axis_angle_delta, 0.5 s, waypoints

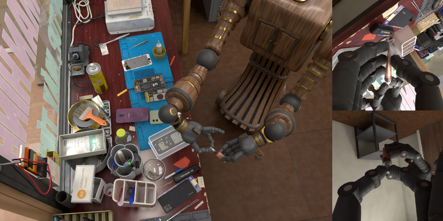R 714 36 159, -14 81 -57, -99 -12 7, 1, tips 0 -10 145, 23 84 143, 0 9 146, -23 78 145. L 697 103 118, 71 -48 -51, 70 42 57, 2, tips 0 12 144, 23 -7 146, 0 -8 147, -23 -9 147. Camera 1149 168 1317, -36 -29 -89, -60 80 -2

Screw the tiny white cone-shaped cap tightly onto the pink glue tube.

right position: 0.1 0.1 -0.2; rotation: 0.00 -0.05 -1.00 0.7; gripper: 0.0; thumb: 0.0 0.8 -0.4; index: 0.0 0.6 -0.4; middle: 0.0 -1.3 -0.5; ring: 0.0 0.0 0.0
left position: 0.1 -0.2 0.0; gripper: 0.0; thumb: 0.0 -0.7 -0.3; index: 0.0 0.4 -0.1; middle: 0.0 0.4 -0.1; ring: 0.0 0.4 -0.2
